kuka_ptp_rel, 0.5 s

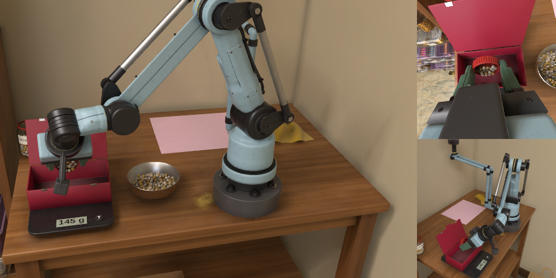R joints -14 25 133 -43 96 97, 392 -54 930, 5 -68 -73, -100 -8 0, 53. Camera 335 819 1450, -24 -84 -48, -97 25 5

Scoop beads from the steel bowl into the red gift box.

PTP_REL {A1 -6.78, A2 16.52, A3 13.47, A4 -26.34, A5 9.20, A6 -2.14}
GRIP(42.9)
